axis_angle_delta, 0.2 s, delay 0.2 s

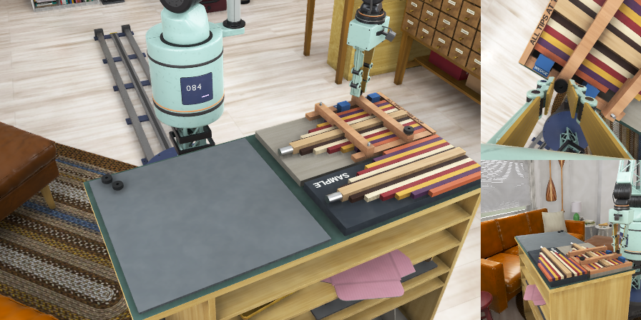R 504 461 95, 0 0 -100, 48 -88 0, 28. Camera 1735 -456 927, -74 29 -61, 37 93 0

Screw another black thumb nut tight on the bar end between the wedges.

position: -0.1 0.0 0.0; rotation: -0.01 0.02 -1.00 13.0; gripper: 1.8
